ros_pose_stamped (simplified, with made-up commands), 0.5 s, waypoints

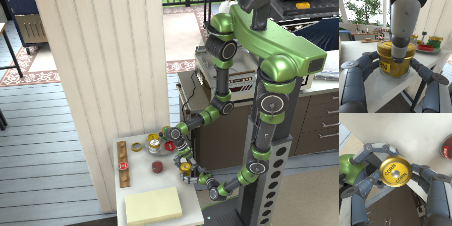R 335 -96 938, 0 0 -100, 68 -73 0, 63, tips 0 -41 145, 12 40 146, -12 39 146. L 332 -92 898, 68 -73 -1, -73 -68 -1, 60, tips 0 39 145, 12 -38 147, -12 -39 146. Base. Camera 764 1060 2336, -23 -74 -63, -94 33 -5
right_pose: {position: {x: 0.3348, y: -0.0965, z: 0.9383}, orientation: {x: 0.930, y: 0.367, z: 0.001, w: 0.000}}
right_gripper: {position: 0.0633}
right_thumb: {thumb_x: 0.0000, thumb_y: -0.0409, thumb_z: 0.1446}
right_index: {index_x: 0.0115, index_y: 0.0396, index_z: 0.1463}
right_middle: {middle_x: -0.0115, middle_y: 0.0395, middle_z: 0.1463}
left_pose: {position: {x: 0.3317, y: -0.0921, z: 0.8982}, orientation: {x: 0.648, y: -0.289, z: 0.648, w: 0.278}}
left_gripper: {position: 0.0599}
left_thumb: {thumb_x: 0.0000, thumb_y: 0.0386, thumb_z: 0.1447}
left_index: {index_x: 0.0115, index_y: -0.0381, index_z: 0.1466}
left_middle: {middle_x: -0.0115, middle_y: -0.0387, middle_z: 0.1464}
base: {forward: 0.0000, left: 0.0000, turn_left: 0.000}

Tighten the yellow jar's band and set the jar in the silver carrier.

right_pose: {position: {x: 0.3346, y: -0.0967, z: 0.9388}, orientation: {x: 0.998, y: 0.063, z: 0.003, w: -0.001}}
right_gripper: {position: 0.0489}
right_thumb: {thumb_x: 0.0000, thumb_y: -0.0097, thumb_z: 0.1375}
right_index: {index_x: 0.0115, index_y: 0.0134, index_z: 0.1408}
right_middle: {middle_x: -0.0115, middle_y: 0.0132, middle_z: 0.1405}
left_pose: {position: {x: 0.3311, y: -0.0918, z: 0.8985}, orientation: {x: 0.648, y: -0.288, z: 0.648, w: 0.278}}
left_gripper: {position: 0.0452}
left_thumb: {thumb_x: 0.0000, thumb_y: 0.0075, thumb_z: 0.1360}
left_index: {index_x: 0.0115, index_y: -0.0121, index_z: 0.1406}
left_middle: {middle_x: -0.0115, middle_y: -0.0127, middle_z: 0.1414}
base: {forward: 0.0000, left: -0.0001, turn_left: 0.000}
